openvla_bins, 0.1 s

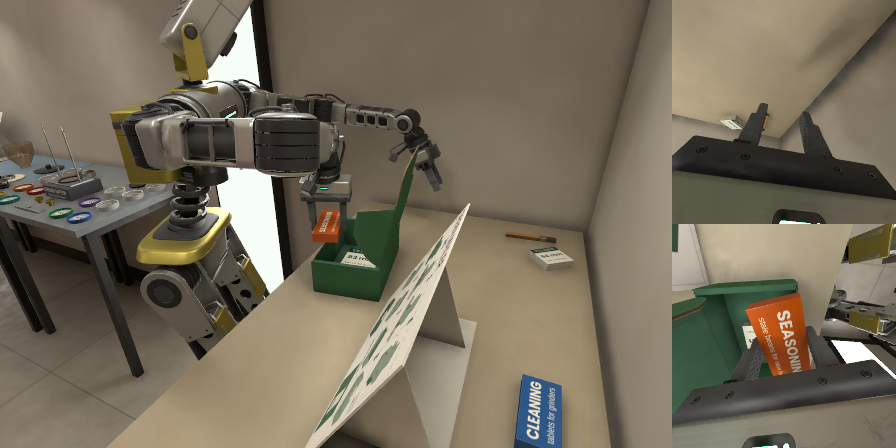R -17 4 906, 5 87 49, -99 -3 15, 57. L 308 -122 1173, 48 85 23, 34 -42 84, 45. Base. Camera 548, -4 -90 -43

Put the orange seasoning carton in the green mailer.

142 127 141 128 137 132 129 128 128 128 128 128 128 105 128 128 128
